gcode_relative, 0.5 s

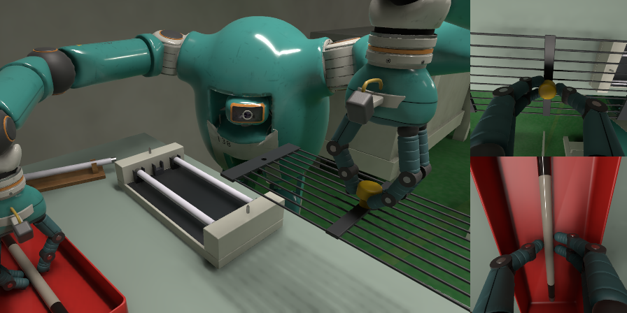R 644 -157 21, 0 0 -100, 94 -34 0, 17, tips 0 -17 145, 12 17 147, -12 17 147. L 507 305 203, 1 0 -100, -41 -91 0, 17, tips 0 18 145, 12 -15 146, -12 -17 146. Base. Camera 874 281 406, -83 -34 -44, -38 93 1

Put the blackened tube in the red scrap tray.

T1 G91 G1 X0.2 Y0.1 Z0.9 A0.0 B0.0 C0.0 S25.9
T1 M100 (thumb) 0.0 -3.1 1.0
T1 M100 (index) 0.0 1.6 -0.1
T1 M100 (middle) 0.0 1.6 -0.1
T2 G91 G1 X0.0 Y0.0 Z0.0 A0.0 B0.0 C0.0 S2.1
